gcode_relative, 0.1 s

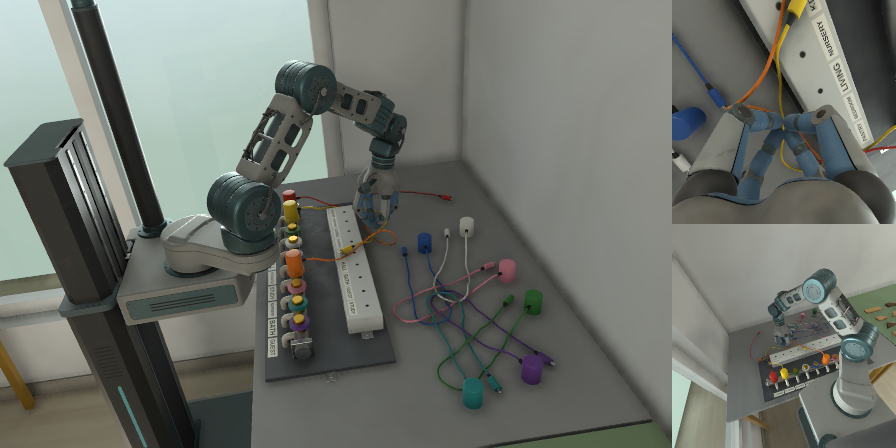R 492 145 52, -20 -1 -98, -19 98 3, 9, tips 0 -15 154, 12 0 153, 0 13 153, -12 0 154. Base. Camera 291 -1046 782, 7 85 -52, 98 -14 -10

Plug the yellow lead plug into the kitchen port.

G91 G1 X-1.7 Y-4.0 Z-5.2 A-0.2 B1.9 C1.1 S11.4
M100 (thumb) 0.0 -8.9 4.9
M100 (index) 14.9 0.0 7.6
M100 (middle) 0.0 15.4 7.7
M100 (ring) -14.9 0.0 7.6
